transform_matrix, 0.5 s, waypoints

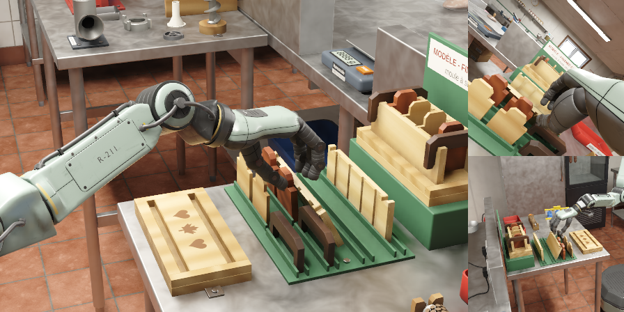R 709 226 102, 44 -4 -90, 90 9 43, 23, tips 20 35 149, 27 77 150, 5 77 150, -16 78 145. Base. Camera 237 -780 694, 31 84 -45, 94 -35 0
matrix: -0.070 0.897 0.437 0.709 0.995 0.095 -0.035 0.226 -0.073 0.432 -0.899 0.102; gripper: 0.023; thumb: 0.020 0.035 0.149; index: 0.027 0.077 0.150; middle: 0.005 0.077 0.150; ring: -0.016 0.078 0.145
base: 0.000 0.000 0.000

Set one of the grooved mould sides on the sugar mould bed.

matrix: 0.021 0.886 0.463 0.715 0.998 0.010 -0.065 0.224 -0.062 0.464 -0.884 0.099; ring: -0.016 0.078 0.146
